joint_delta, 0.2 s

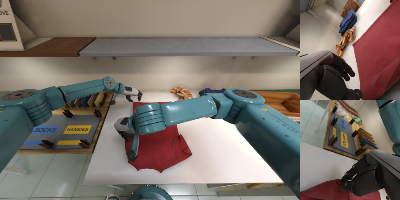R joints 83 12 -89 121 47 -72 53, 344 96 927, 0 0 -100, 53 85 0, 0, tips 15 41 124, 23 52 126, 5 40 122. L joints 85 28 -97 64 118 -33 -62, 632 99 854, 24 -8 -97, -26 96 -14, 32, tips 15 -23 125, 21 -70 126, 4 -70 125. Torso joints 283. Base. Head 0 46. Camera 158 0 1339, 70 0 -72, 0 -100 0

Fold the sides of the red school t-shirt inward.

R498530500521503508488500t504530485i495477489m501496498 L500500500500500500501501t500500500i500501500m500500500 B500500500 E500499
